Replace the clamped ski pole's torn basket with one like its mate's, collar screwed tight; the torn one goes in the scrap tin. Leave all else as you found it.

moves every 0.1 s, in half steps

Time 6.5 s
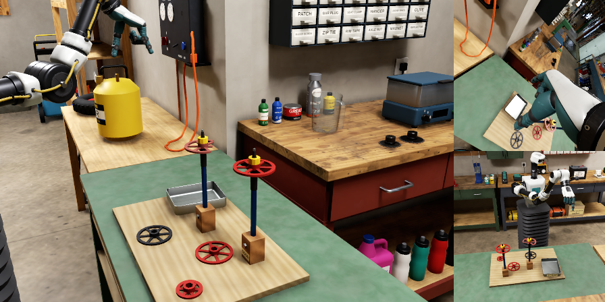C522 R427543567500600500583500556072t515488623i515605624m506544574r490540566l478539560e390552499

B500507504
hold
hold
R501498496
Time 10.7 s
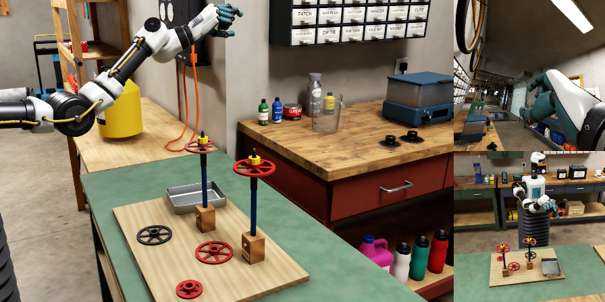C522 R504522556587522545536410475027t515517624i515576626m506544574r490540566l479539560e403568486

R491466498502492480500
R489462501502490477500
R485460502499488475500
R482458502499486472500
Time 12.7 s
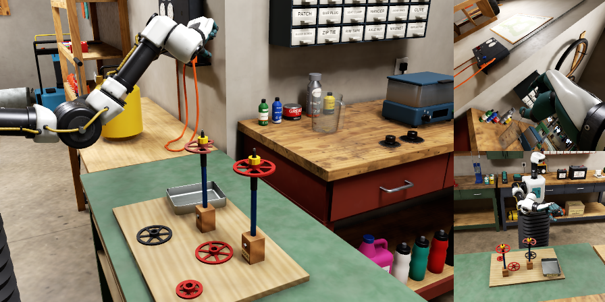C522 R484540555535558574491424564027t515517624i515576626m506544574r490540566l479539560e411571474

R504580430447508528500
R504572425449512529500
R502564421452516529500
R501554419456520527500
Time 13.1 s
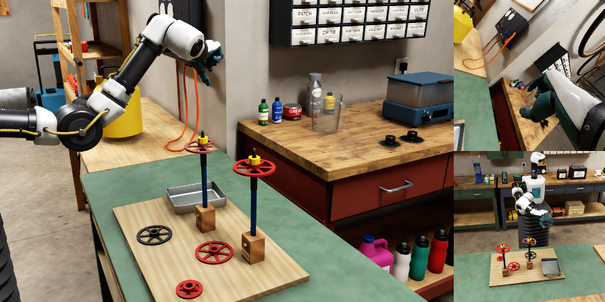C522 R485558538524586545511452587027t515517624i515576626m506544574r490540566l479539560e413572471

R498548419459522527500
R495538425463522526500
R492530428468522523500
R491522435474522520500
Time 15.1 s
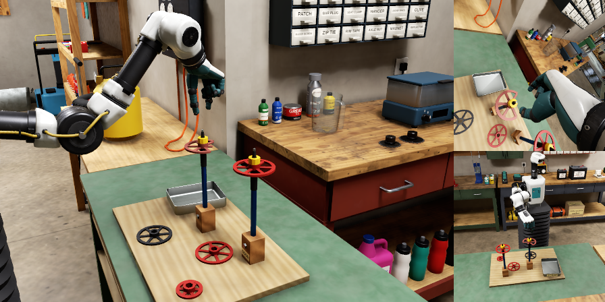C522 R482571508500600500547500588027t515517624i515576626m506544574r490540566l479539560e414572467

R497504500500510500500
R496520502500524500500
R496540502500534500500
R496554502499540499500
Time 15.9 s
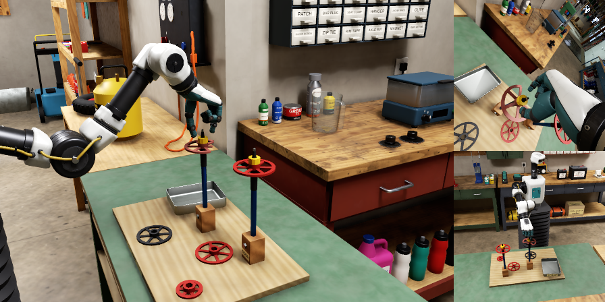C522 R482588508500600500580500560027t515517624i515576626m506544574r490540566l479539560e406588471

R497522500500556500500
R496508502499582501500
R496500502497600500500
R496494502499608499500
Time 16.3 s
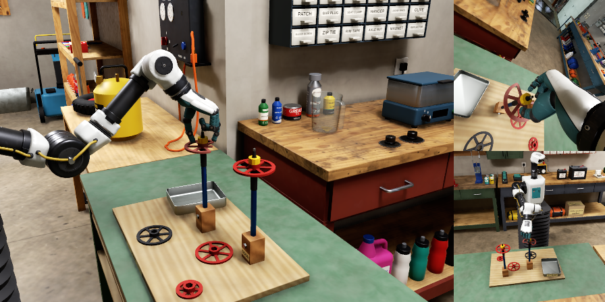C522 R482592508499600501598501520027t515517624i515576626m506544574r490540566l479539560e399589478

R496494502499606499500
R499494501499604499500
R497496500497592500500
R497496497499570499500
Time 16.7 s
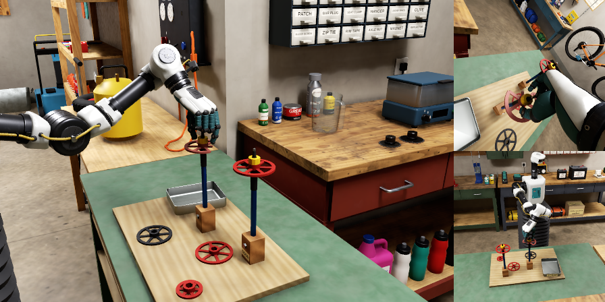C522 R482592508500600500585500448027t515517624i515576626m506544574r490540566l479539560e399578486

R497494500500552500500
R496496502500544500500
R496494502500544500500
R497496500500538500500
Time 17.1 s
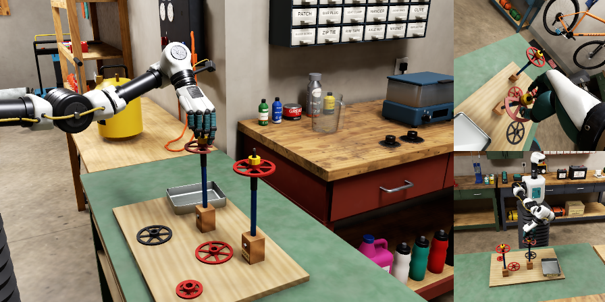C522 R482592508500600500559500419027t515517624i515576626m506544574r490540566l479539560e402564488

R496494499500522500500
hold
hold
R496498499
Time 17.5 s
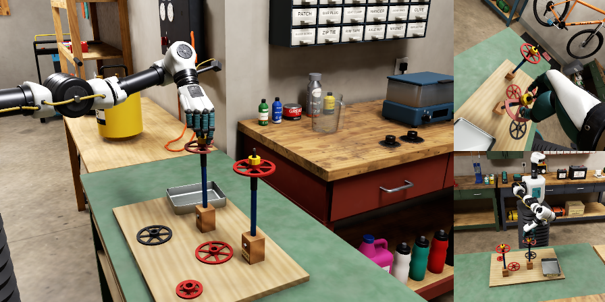C522 R482592508499600500547500412027t515517624i515576626m506544574r490540566l479539560e403557488

hold
Rt500505500i500493499
hold
R494498500t500505500
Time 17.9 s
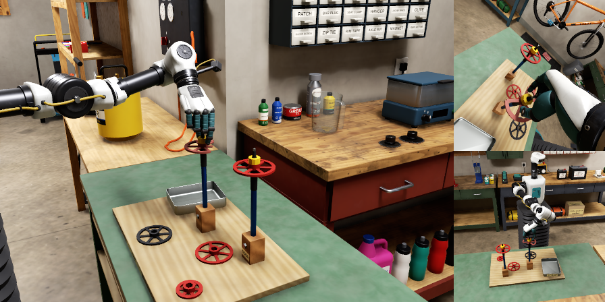C522 R482592508499600500547500412024t515519624i515573625m506543574r490540566l479539560e403558488

R494498500500498500500t500504500i500496500
Rt500503500i500496500
R494496500501498499500t500503500
Rt500503500i500496500
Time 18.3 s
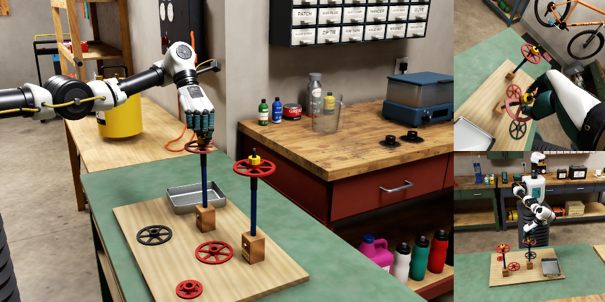C522 R482592508500600500548500412016t515524624i515567625m506543574r490540566l479539560e403559488

R494496500500498500500t499504500i500496500
Rt500504500i500501500
Rt499500500i500499500
R494498500500498500500t500507498i501491497m500500499r500500499l500500499
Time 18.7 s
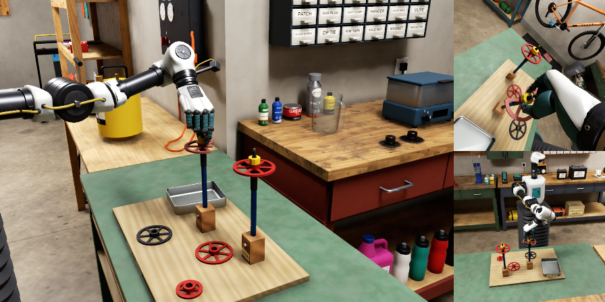C522 R482592508499600500549500413014t515527624i515567625m506543574r490540566l479539560e403560488

Rt501514496i502482495m500500497r500500497l500500497
R497496500500492500500t502519494i503479493l501500497
R496496502500474500500m500500497r500500497
R496496502500458500500m500500497r500500497l501501497
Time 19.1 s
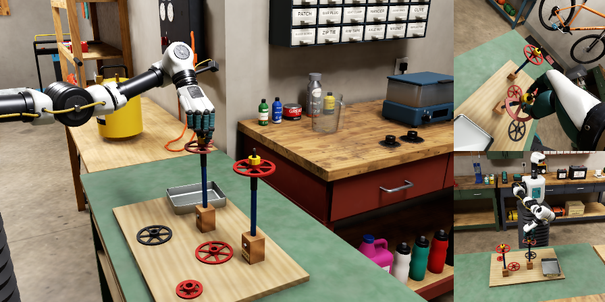C522 R482592508499600500556501417011t516528624i515565625m506544571r490540563l479539557e402565488

R494496500500450497500m500500497
R496496499500448497500m500500497r500500497
R496496499500434500500m500500497r500500497l500500498
R497496500499412501500
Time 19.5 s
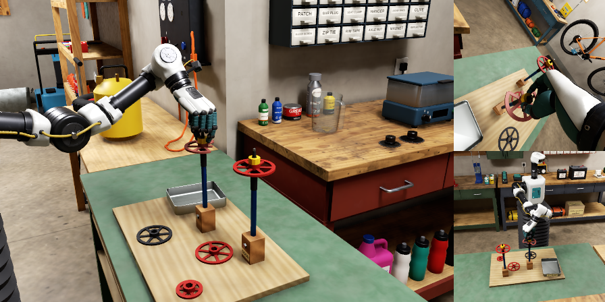C522 R482592508500600500584500446011t517528624i515565625m506544567r490540560l479540554e399580486

R497496500500396500500t499518495m500500497r500501497l500500498
R497496500500388500500
R497496500500386500500
R499496499500386500500m500501498r500501499l500501499
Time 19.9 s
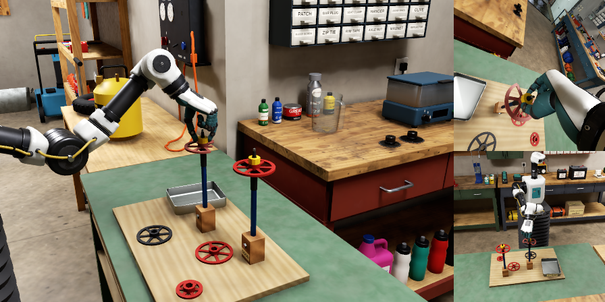C522 R482592508499600499598501521011t516528624i515565625m506544564r490541557l479540552e400590477

R499496499500384500500
R499496499501384501500
R499496499501384501500t500519494r499501499l500501499
R499496499501386501500
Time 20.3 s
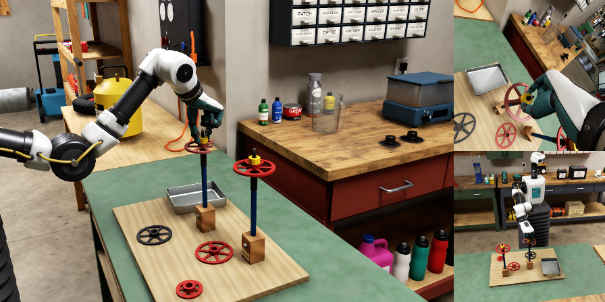C522 R482592508500600499551501586012t516527624i515564625m506545563r490542557l478541552e410587465

R499496499501402501500
R497494500501426501500
R497496500501444501500
R499496499501450501500
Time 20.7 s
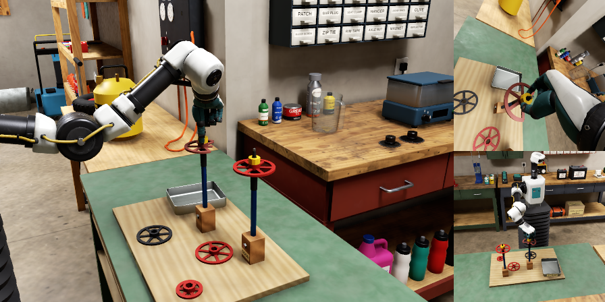C522 R482592508500600500495500600012t517528624i515564625m506545563r490542556l478542551e416573463

R499496499500454500500
R497496500500470500500
hold
Rt497519494r500501500
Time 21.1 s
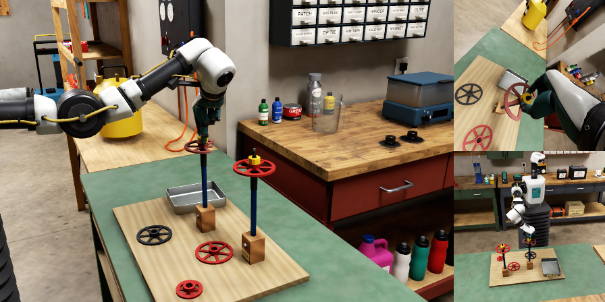C522 R482592508500600500473500596012t518528624i515564625m506545563r490542556l478542551e418562464

hold
R497496500500500500500
hold
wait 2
Rt497516495i503484495
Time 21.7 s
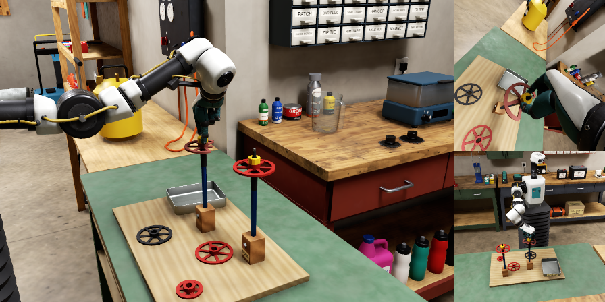C522 R482592508500600501472499596012t518528624i515564625m506545563r490543556l478542551e418562464

R499496499499506501500t498507498i501493498
R499496499499524501500t500499500i500501500
R497496500497542500500t500497500i499503500
R496496499499550501500t500496500i500504500
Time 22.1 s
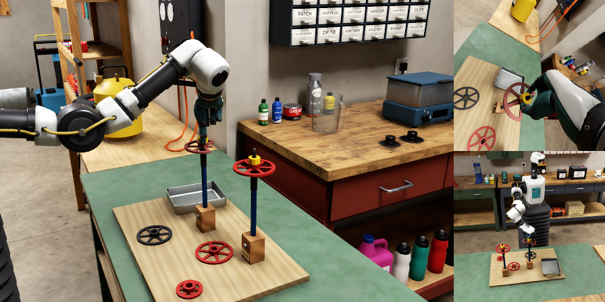C522 R482592508500600500492500600016t518525624i515567625m506545563r490543556l478542551e417569463

R496496499499554501500
R496496499500572500500m500500501
R496496502500590500500t499499500i500501500m500499505r500500503l500500503
R496498502500598500500t498500500i499501500m500500506r500498506l501498505
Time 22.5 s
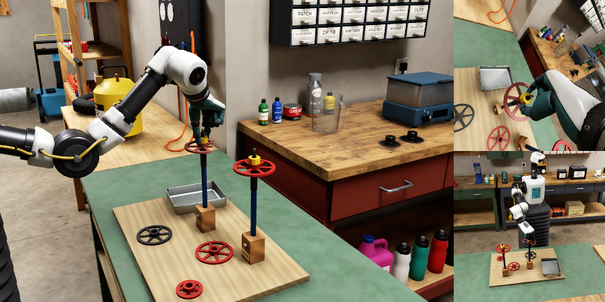C522 R482592508500600500545500589019t517523624i515569625m506544566r490543558l478542552e412584463

R496496502499600499500i500502500m500500506r500499504l501498506
R496496502497602500500m500500506r500498505l500499503
R497494500500600500500t499500500r500498503l500500502
R497496500499602499500m500499504r500498503l500500502
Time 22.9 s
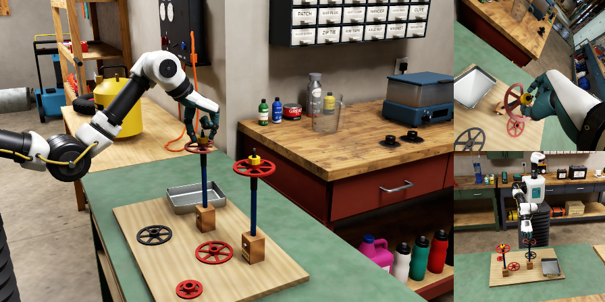C522 R482592508499600501589500545019t516523624i515571625m507544572r490541563l478540557e403591473

R497498500497600500500m500500502r500500502
R497496503497600500500r500500502
R499494501497602500500
R499494501497600500500l501499501
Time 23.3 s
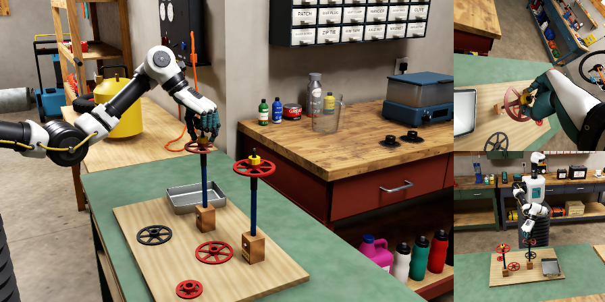C522 R482592508500600501594501465020t515523624i515571625m507544574r490540566l478540558e398586483

R497496500497594500500
R496496499499576499500
R494494500499558499500
R496496502500546500500
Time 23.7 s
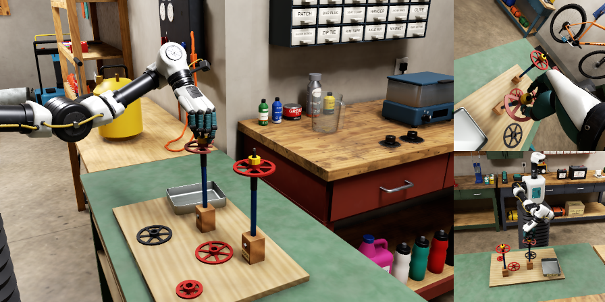C522 R482592508500600500568500427020t515523624i515571625m507544574r490540566l479539559e401572487

R499496501500544500500
R497496500500536500500
R496494499500520500500
hold
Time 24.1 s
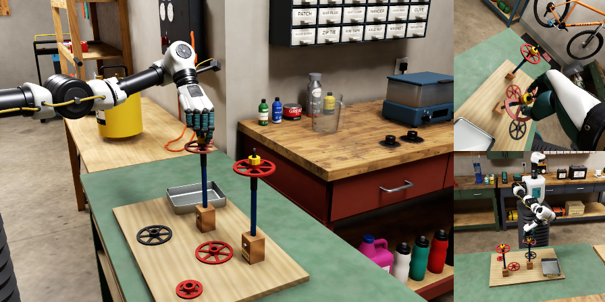C522 R482591508500600499548500412020t515523624i515571625m507544574r490540566l479539559e403558488

hold
hold
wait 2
R494498497
hold
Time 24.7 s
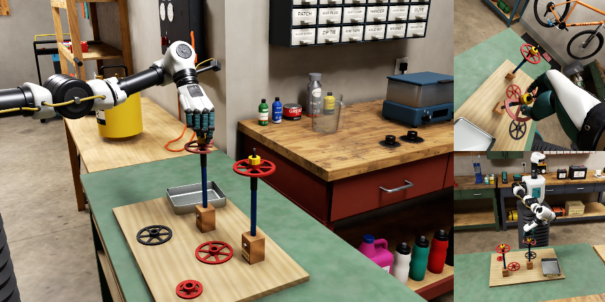C522 R482591508500600500548500412020t515523624i515571625m507544574r490540566l479539559e403559488

hold
hold
Rt500504500i500496500
hold
Rt500504500
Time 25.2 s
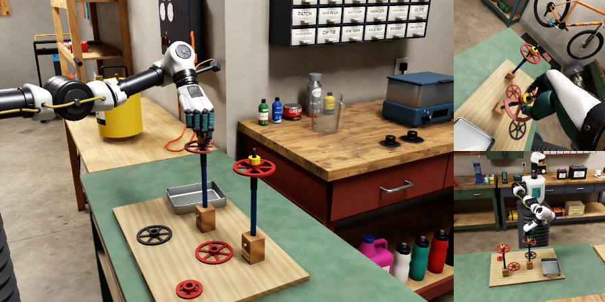C522 R482592508500600500548500412016t515525624i515569625m507544574r490540566l479539559e403559488

Rt500504500i500496500
R497496500500498500500t500499500
R497496500500494500500i500496500
R497496500501480499500t500504499i500497499
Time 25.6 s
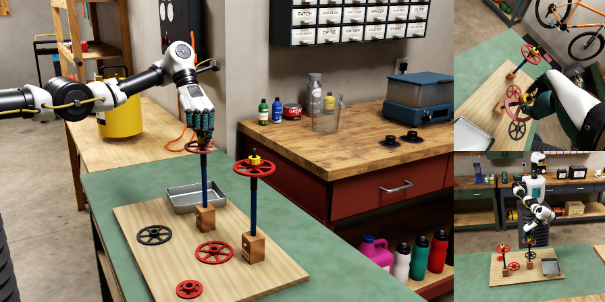C522 R482591508499600500550500413015t515525624i515566625m507544574r490540566l479539559e403560488

R494498500501462499500t501511498i501492498m500500498r500501498l500500498
R494498500500452500500t501510498i501494498m500500497r500500497
R494496500500452500500t500508498i501493498m500500497l501500497
R496496499500444500500t499509498i501491498m500500497r500500497
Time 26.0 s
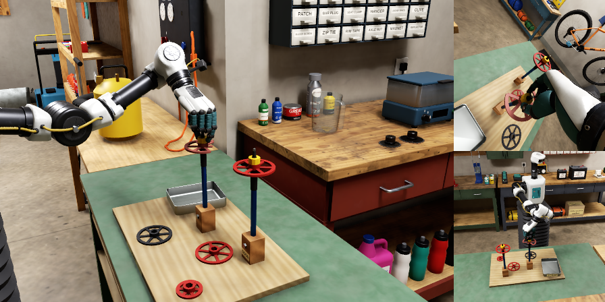C522 R482592508500600500573500432012t517528624i516566625m507544571r490540563l479539557e400574487

R496496499500422500500i501490498m500500497r500500497l501501498
R496494499500404500500t498510498i501489497m500500497l500500498
R497494497500392500500t499512497i502487496m500500497r500500497l500500498
R497494497500386500500t498514496i502485495m500500497l500500498
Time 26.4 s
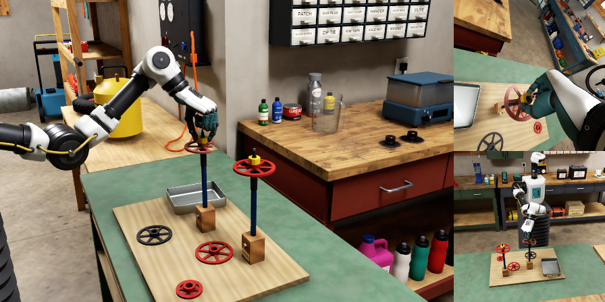C522 R482591508499600500600501500012t517528624i515565625m507544567r490540560l479540554e398587481

R499494499501384499500t499516495i503484495m500500497r500501497l500501498
R499494499501384499500t499517495i503483495m500500497l500501498
R499494499500386500500m500500497r500501498l500501498
R499492499500386500500t498517495m500501498r500501498
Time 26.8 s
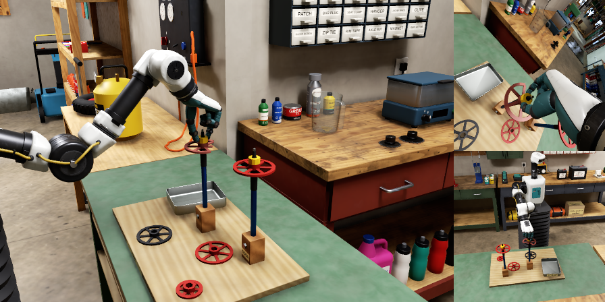C522 R482591508500600499568501573011t517528624i517565625m507544564r490541557l478541552e406590469

R499492499501384501500
R499492499501390501500
R499492499503412500500r499502499l500501499
R499492499503436500500
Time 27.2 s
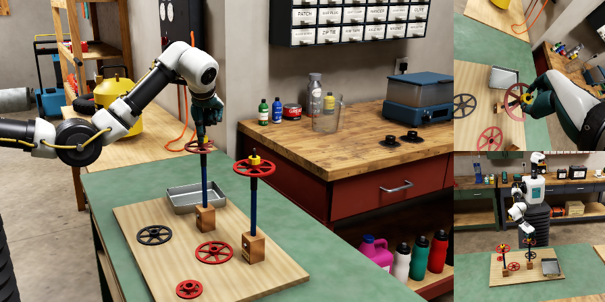C522 R481591508501600499505500600012t516528624i517565625m507545563r490542556l478542551e415578463

R499492499501448501500
R500492500500450503500
R499492499501460501500
R499492499500480500500
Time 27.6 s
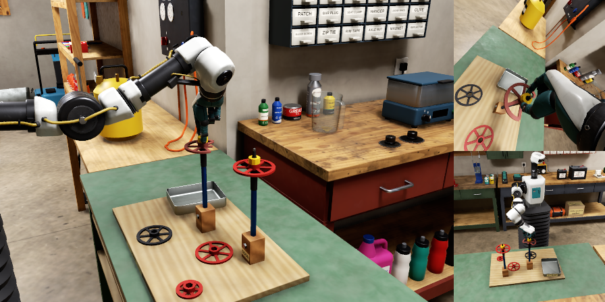C522 R482591508500600500475500597012t516528624i517565625m507545563r490543556l478542551e418563464

hold
hold
hold
R497496500500500500500
hold
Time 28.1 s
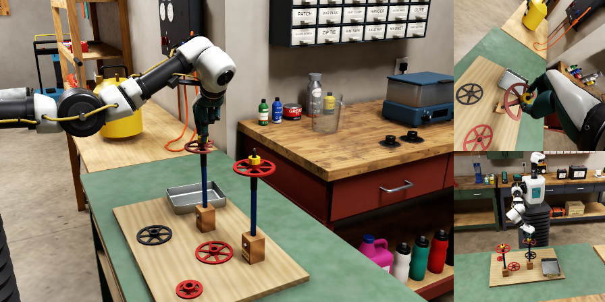C522 R482591508500600500472500596012t516528624i517565625m507545563r490543556l478542551e418561464

hold
R497496500
Rt499510497i501490497
R497492500500502500500t500502500i500498500
R500492500500512500500t500498500i500502500
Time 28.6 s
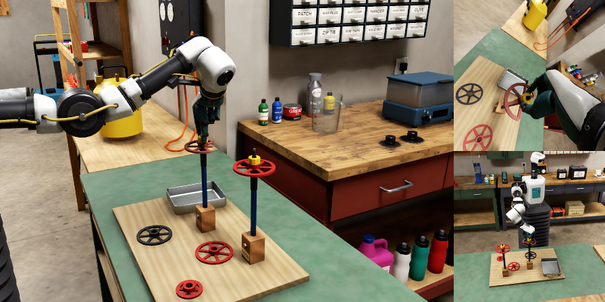C522 R482591508500600500473500596012t517528624i517565626m507545563r490543556l478542551e418561464

R499492499500530500500t500496500i500504500
R496494499499544501500t499496500i500504500
R493496499499550501500
R494496500500558500500i500501500m500500502r500499501l500499501
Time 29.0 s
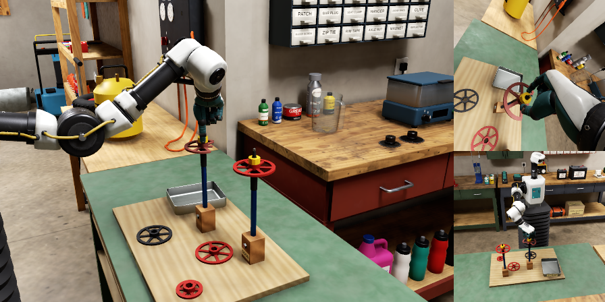C522 R482591508500600500499500600019t516523624i517570626m507545563r490543556l478542551e416574463

R496498502500576500500i499501500m500499505r500499502
R497498503500592500500t499500500m500500506r500498506l501498505
R496496502500600500500m500500506r500499505l501499504
R496496502500602500500t499500500i499500500m499500506l501499506
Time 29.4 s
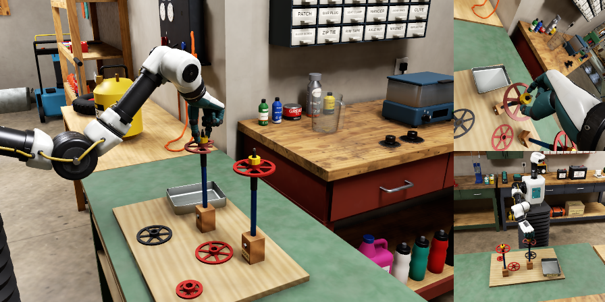C522 R482591508500600500550500587020t516523625i516571626m507544568r490541559l478540553e409588465

R496496502499602499500r501498503
R497498500497602500500r500498503l501499504
R497498500497600500500m500500502r500499503l500500502
R499498501497602500500l500500501
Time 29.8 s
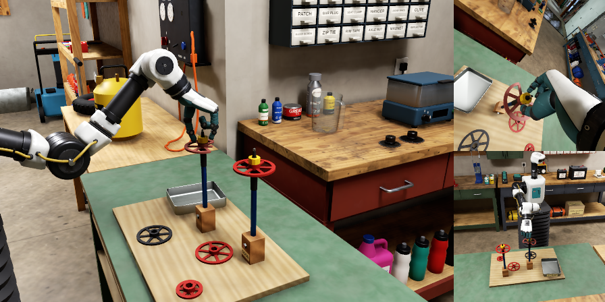C522 R482591508499600501597501523020t515523625i515571626m506544573r490539564l479539559e400590476

R497498503497602500500r500501501
R497498503497600500500r500501501
R497496500499598499500r500501501
R497496500499590499500
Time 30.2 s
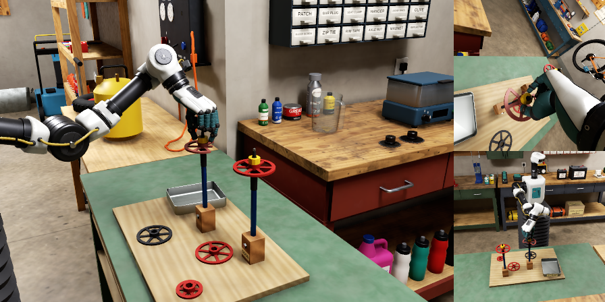C522 R482591508500600500589501454020t515523625i515571626m506544574r490540565l478539559e399581485

R497496500499574499500
R497496500500554500500
R497496500500546500500
R497496500500544500500
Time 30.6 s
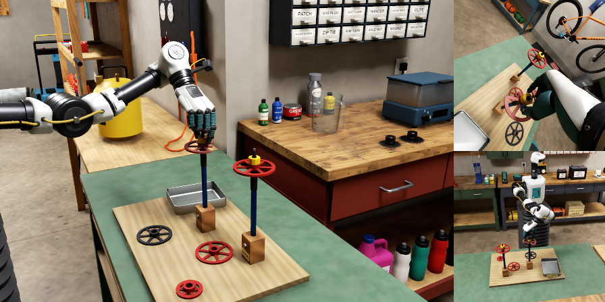C522 R482591508500600500560500420020t515523625i515571626m506544574r490540566l478539559e402567488

R494496500500532500500
R496496499500514500500
R496498499
hold
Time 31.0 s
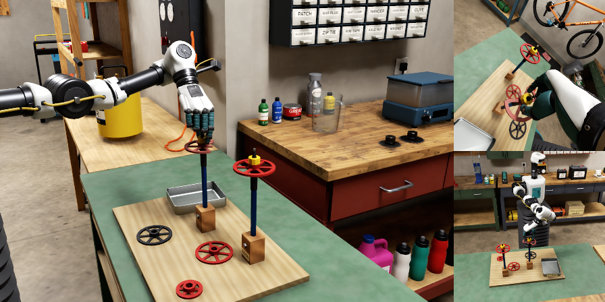C522 R482591508500600500547500412020t515523625i515571626m506544574r490540566l478539559e403558488

Rt500503500i500496500
Rt500506500i500494500
Ri500494500
R494496500500498500500t500505500i500493500
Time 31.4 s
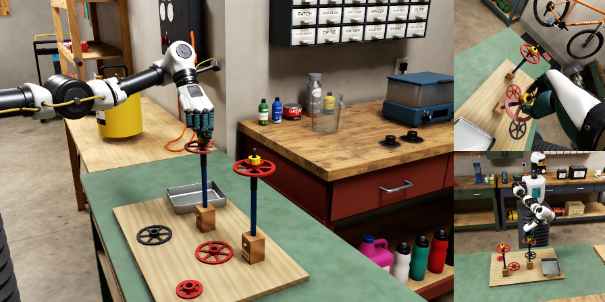C522 R482591508500600500547500412014t515526625i515566626m506544574r490540566l478539559e403558488

Rt500502499i500497499
R496496499500498500500t500508498i501490497m500500499r500500499
R496496499500498500500t501515495i503484494m500500497r500500497l501500497
R496496502500484500500t501520494i503481493
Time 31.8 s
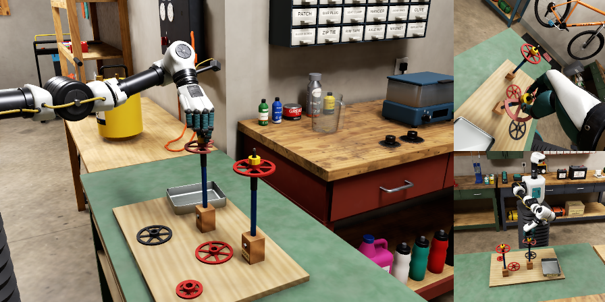C522 R482591508499600500549500413012t516527624i515565626m506544574r490540565l478539559e403559488

R496496502501466499500i503482494m500500497r500500497
R494494500501454499500m500500497r500500497l501501498
R496494499500452500500m500500497l501501498
R497494500499448499500t501518495i502481494m500500497r500500497l500500498
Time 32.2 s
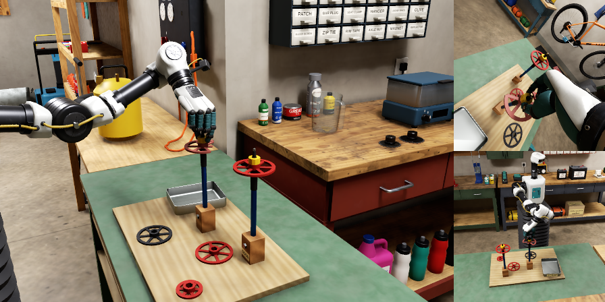C522 R482591508499600500572501430011t516528624i516565625m506544569r490540561l479540555e400573487

R497494500500430500500m500500497r500500497l500500498
R496494499500408500500
R496494499500394500500m500500497r500501497l500501498
R496494499500390500500
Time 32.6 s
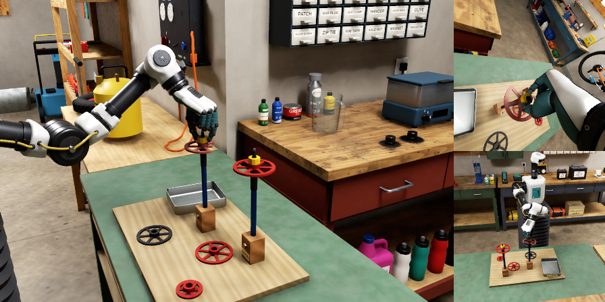C522 R482591508499600500599501484011t516528624i515565625m506544566r490540558l479540553e398587482

R497494500500386500500m500500497l500501498
R499492499501384499500
R497492497501384499500m500501498r500501499l500501499
R497492497501384501500
